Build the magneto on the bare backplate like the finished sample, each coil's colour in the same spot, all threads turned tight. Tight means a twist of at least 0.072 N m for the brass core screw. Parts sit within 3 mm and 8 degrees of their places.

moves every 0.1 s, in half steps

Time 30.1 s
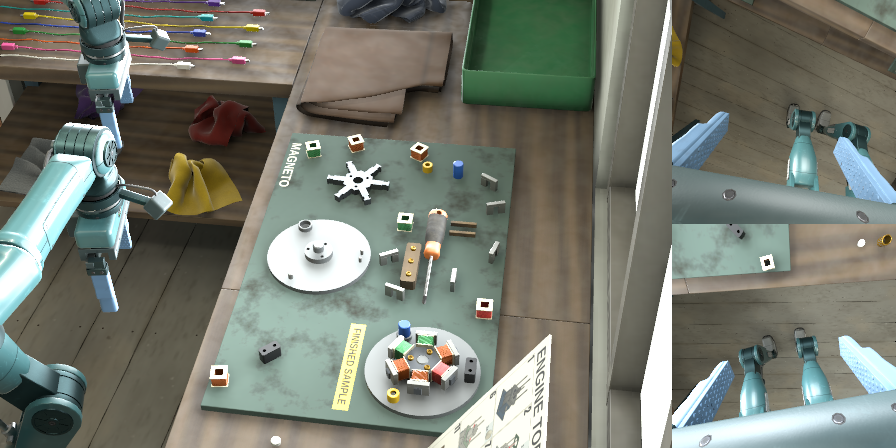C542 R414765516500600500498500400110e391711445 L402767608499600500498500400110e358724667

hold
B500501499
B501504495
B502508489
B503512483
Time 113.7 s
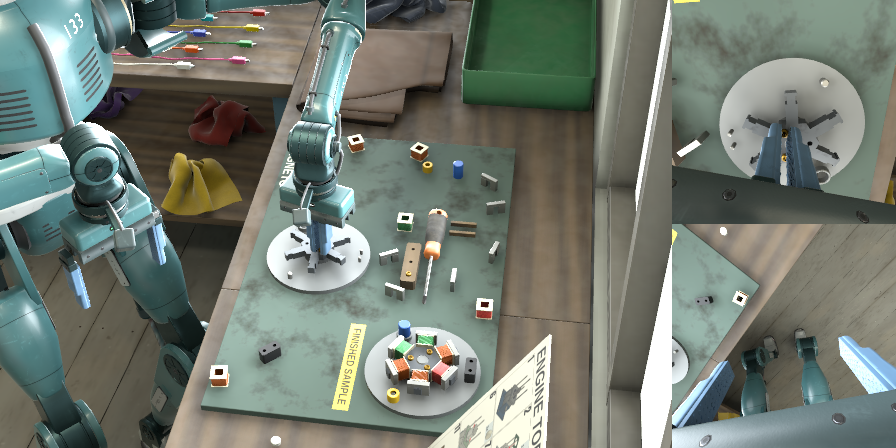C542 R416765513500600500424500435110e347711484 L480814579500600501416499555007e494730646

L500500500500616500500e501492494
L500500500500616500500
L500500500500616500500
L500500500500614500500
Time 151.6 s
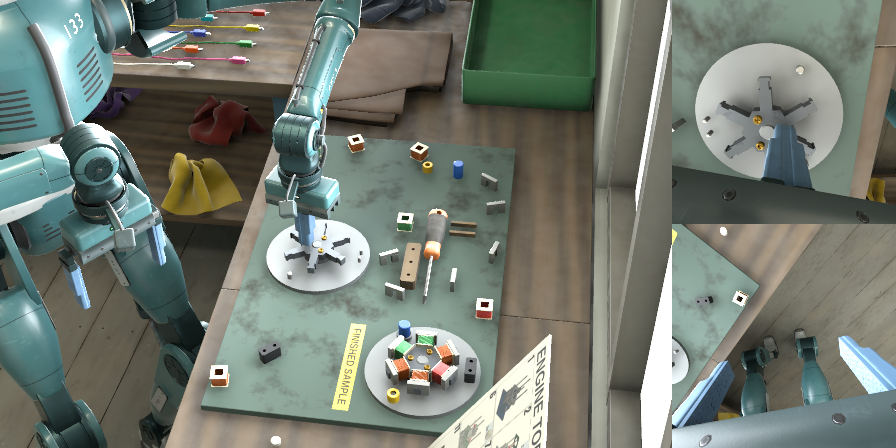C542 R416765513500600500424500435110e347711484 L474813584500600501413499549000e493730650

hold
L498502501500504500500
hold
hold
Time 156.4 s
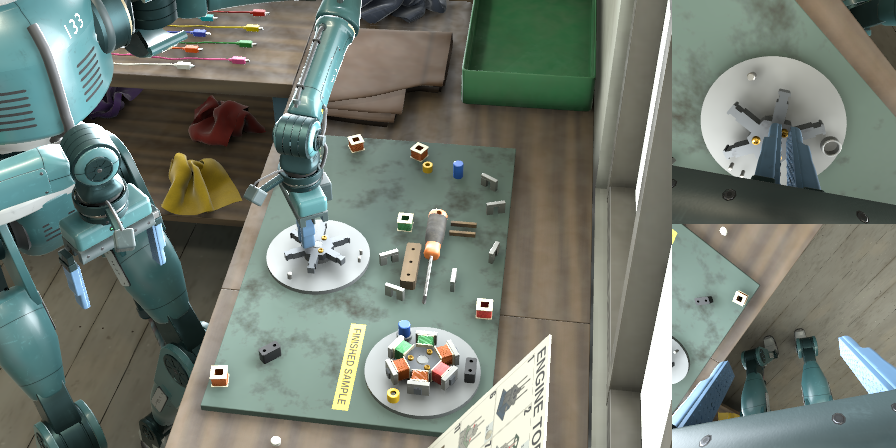C542 R416765513500600500424500435110e347711484 L474814584499600500476499597008e493729650

L500500500499614498500
L500500500499614498500
L500500500500616500500e501492494
L500500500500616500500
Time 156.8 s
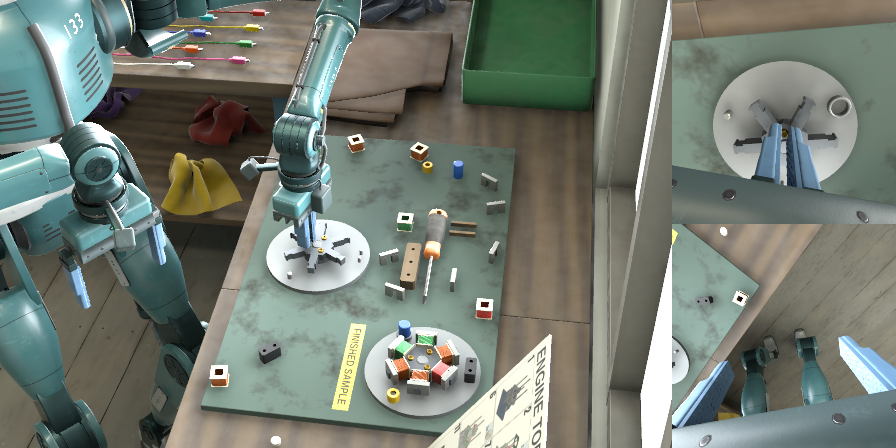C542 R416765513500600500424500435110e347711484 L474814584499600500556500583008e493728649

L500500500500614500500
L500500500500614500500e502490492
L500500500500612500500
L500500500500600500500
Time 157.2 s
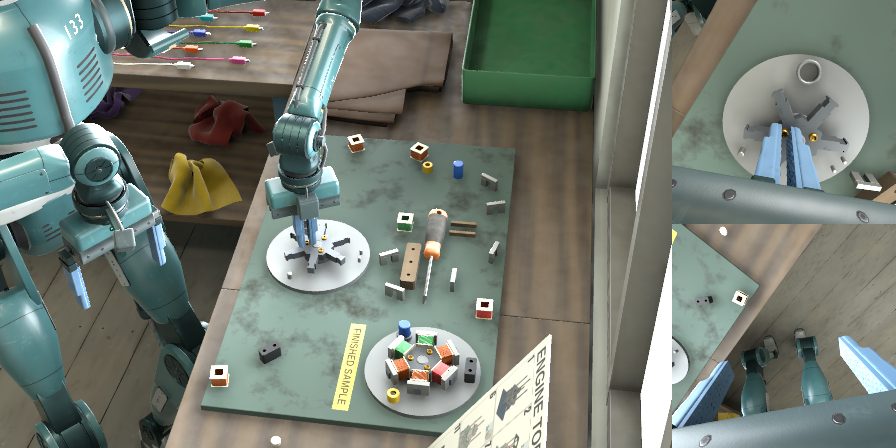C542 R416765513500600500424500435110e347711484 L474814584499600500598500518008e494726648

L501500502500576500500
L500500500500540500500
hold
L500500500500502500500
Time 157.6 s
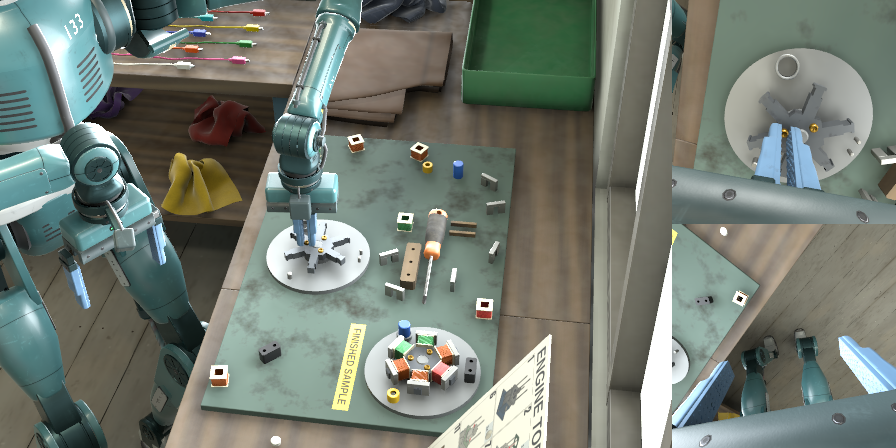C542 R416765513500600500424500435110e347711484 L474814584499600500600501492008e494726648

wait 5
L499502503
hold
hold
L501502502500500500510
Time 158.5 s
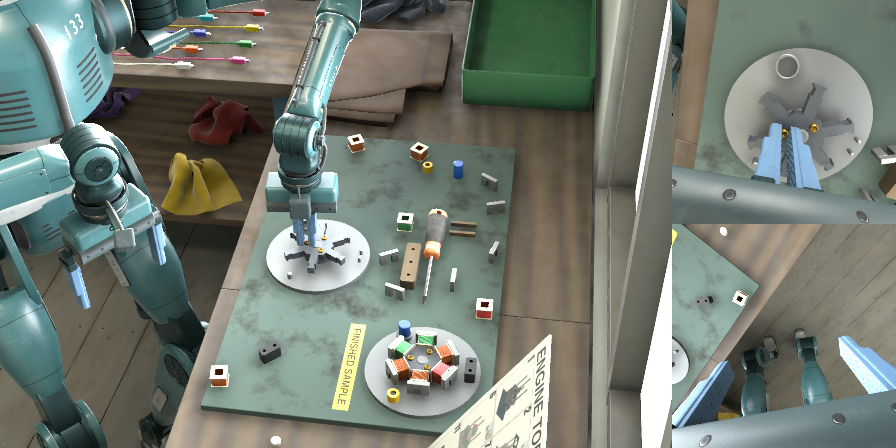C542 R416765513500600500424500435110e347711484 L474814584500600500600500492008e494726648

L500502500500500500508
L500500500
hold
L500500500500488500500
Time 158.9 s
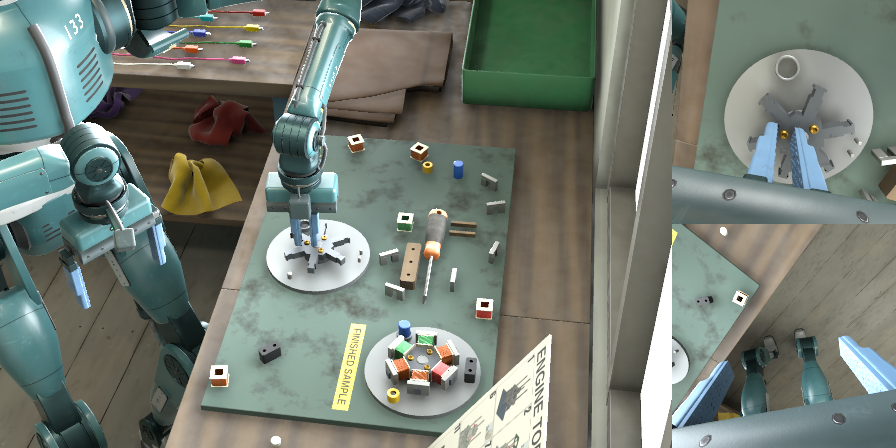C542 R416765513500600500424500435110e347711484 L474814584499600500600501492016e494726648

L500500500502456499500
L502500499502424499500
L502500499500402500500e500502500
L500500500500392500500
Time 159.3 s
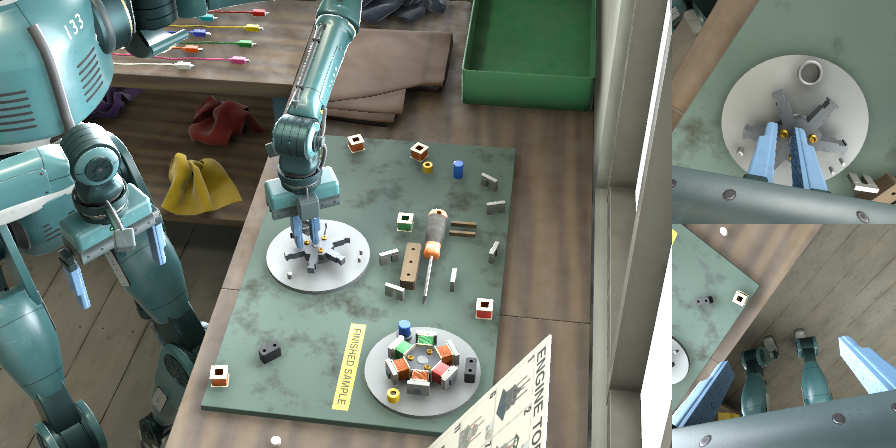C542 R416765513500600500424500435110e347711484 L474814584500600501592500538016e494727648

L499500498500386500500
L498500501500384500500
L501500502500386500500e499504506
L500500500500386500500
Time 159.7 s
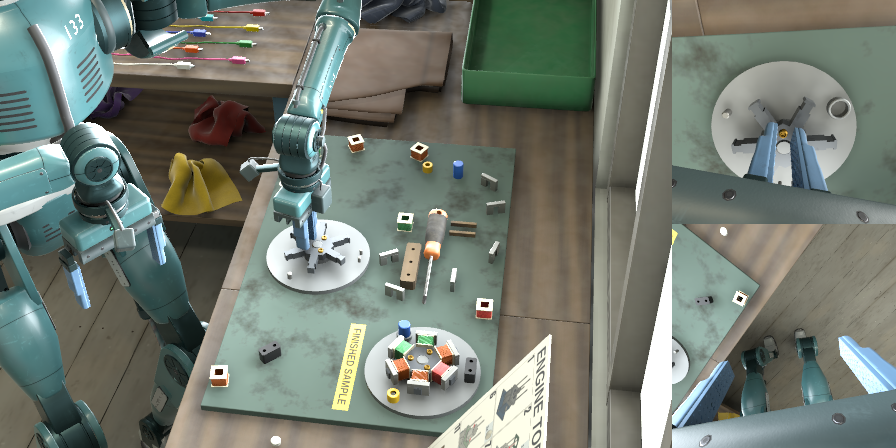C542 R416765513500600500424500435110e347711484 L474814584500600501535499594016e493728649

L499500498499386498500
L500502500500384500500
L500500500500384500500e499506503
L500500500500386500500
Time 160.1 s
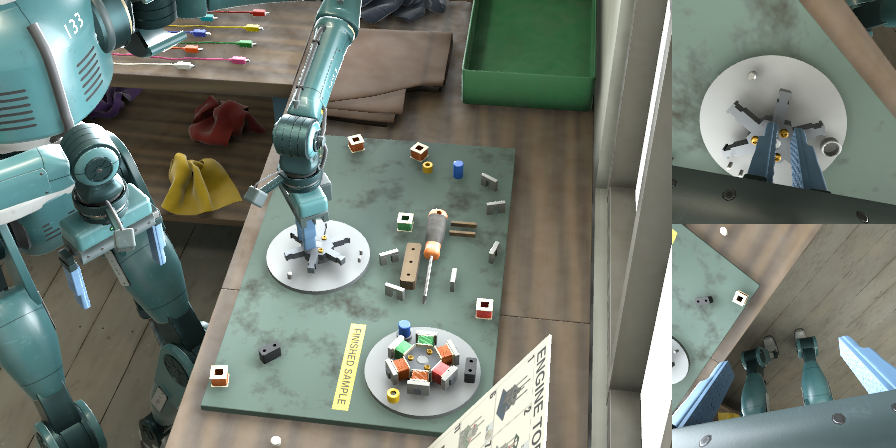C542 R416765514500600500424500435110e347711484 L474814584500600501455499589016e493730650

L499500498500386500500
L500500500500384500500e499504503
L501500502500384500500
L500500500500386500500
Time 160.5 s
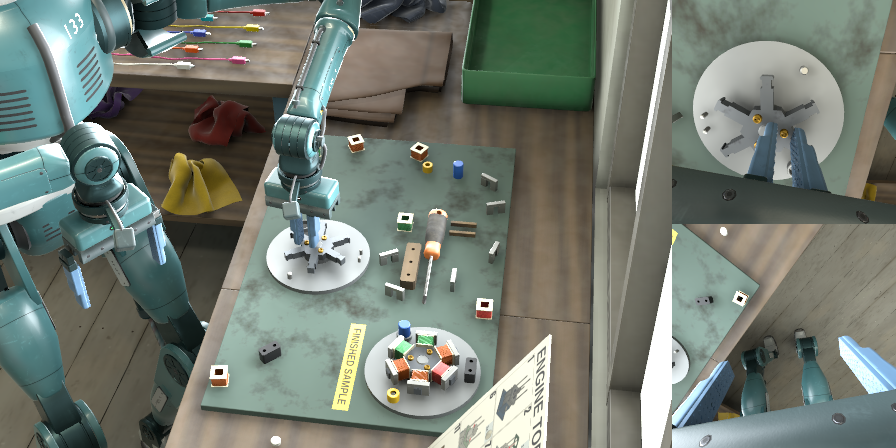C542 R416765513500600500424500435110e347711484 L474814584500600501404500527016e493731650

L500500500500386500500
L500500500500386500500e500500500
L498500501500384500500
L500500500500384500500
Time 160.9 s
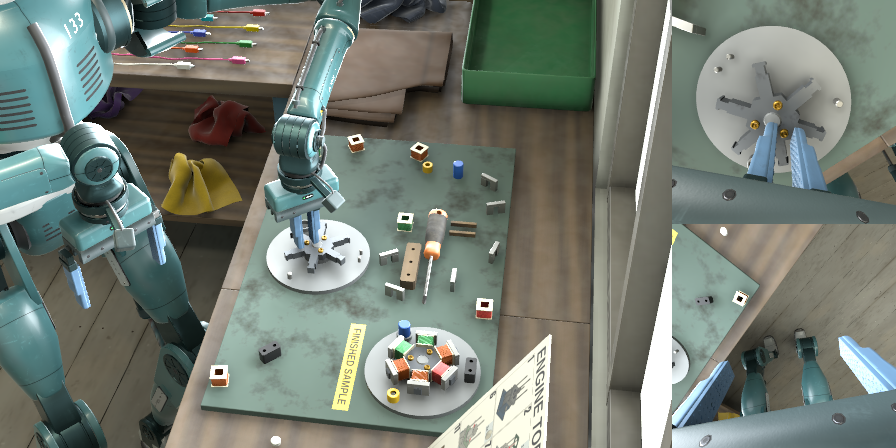C542 R416765513500600500424500435110e347710484 L474814584500600501415500448016e493732651

L500500500500386500500
L500500500499386498500
L500500500500386500500e499504503
L500500500500386500500
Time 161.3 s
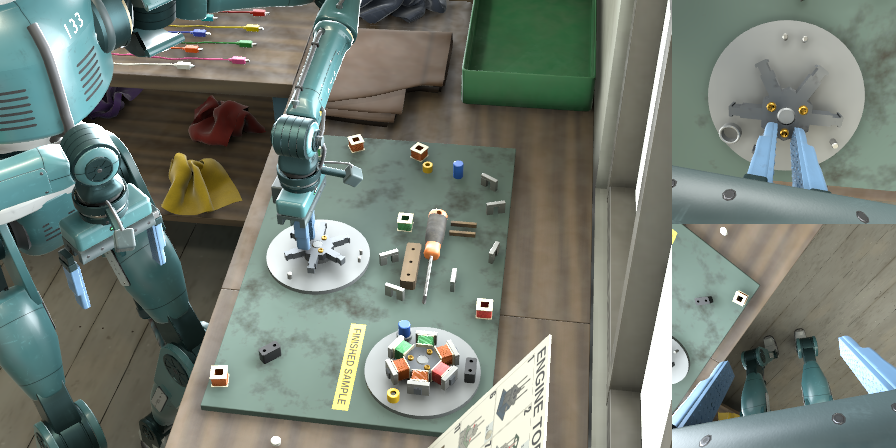C542 R416765513500600500424500435110e347711484 L474814584500600501480501402016e492734651

L502500499500384500500
L498500501500388500500
L500500500500400500500e499502503
L500500500500424500484
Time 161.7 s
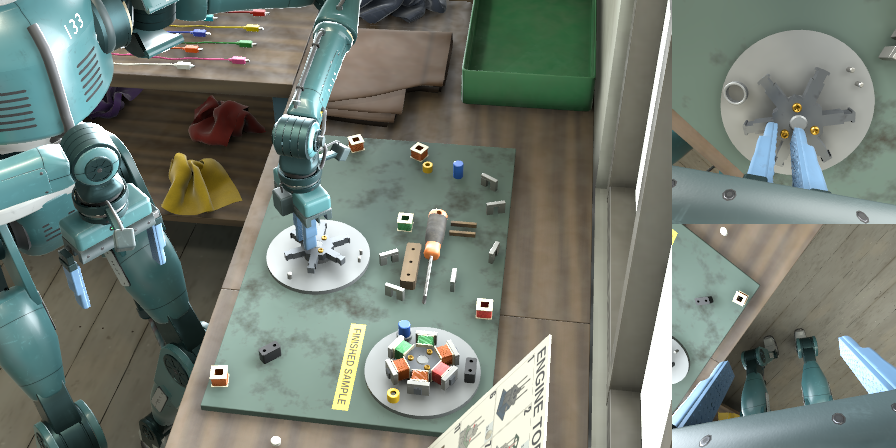C542 R416765513500600500424500435110e347711484 L474814584500600501555501417016e492735652

L499500498499460498500
hold
hold
L500500500500514500500
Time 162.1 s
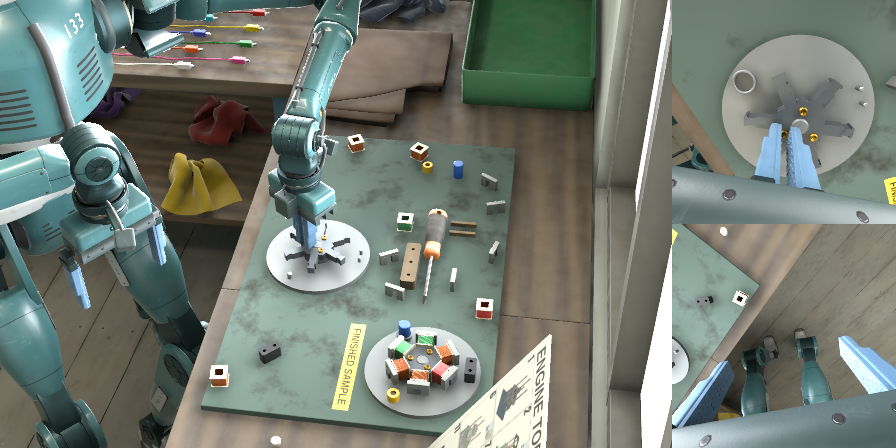C542 R416765513500600500424500435110e347711484 L474814584501600501569500428007e492735652

L500500500501544502500
L500500500501576502500
L500500500500598500500e502490496
L498500501500608500500
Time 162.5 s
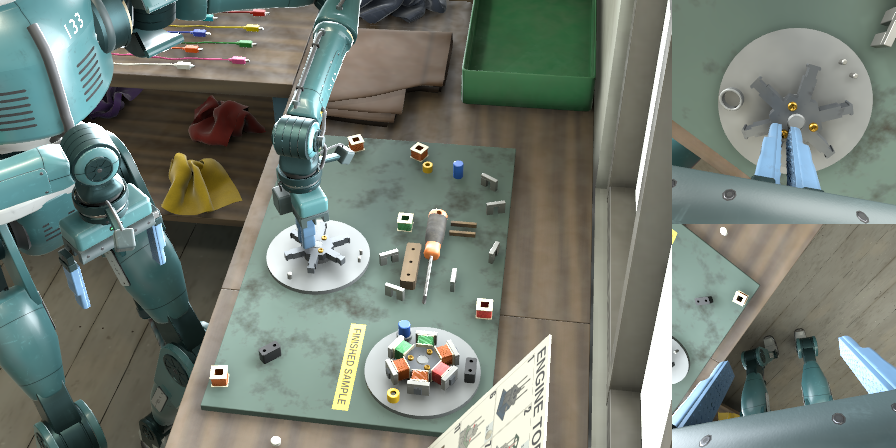C542 R416765513500600500424500435110e347711484 L474814584500600501528501404007e492734652

L498500501500614500500
L498500501501616502500
L498500501501616502500
L498500501501616502500e503488493
